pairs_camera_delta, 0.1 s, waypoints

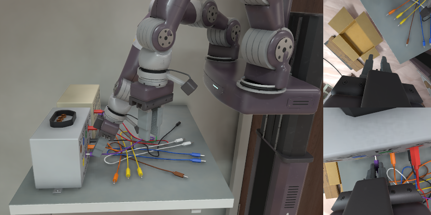R -204 140 929, -44 85 27, -10 -35 93, 12. L -28 57 682, -8 92 38, 65 -24 72, 25. Base. Camera 524, 4 -94 -34

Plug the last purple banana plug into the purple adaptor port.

R: position x=-5 y=+0 z=+0 rotation rx=+0.0 ry=+0.3 rz=-0.3 grip=-12 | L: position x=+0 y=+0 z=+0 rotation rx=+0.1 ry=-0.7 rz=+0.0 | base forward=+0 left=+0 turn_left=+0.0
